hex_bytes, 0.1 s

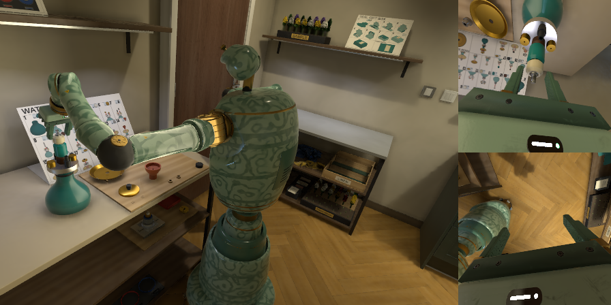R 326 542 1560, 0 100 0, 54 0 84, 110. L -531 413 829, -38 88 28, -58 0 -81, 45. Base. Camera 716, 6 44 89, 99 -13 0

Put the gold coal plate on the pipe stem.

8008008008008008000007F97F9746800800800985800800800
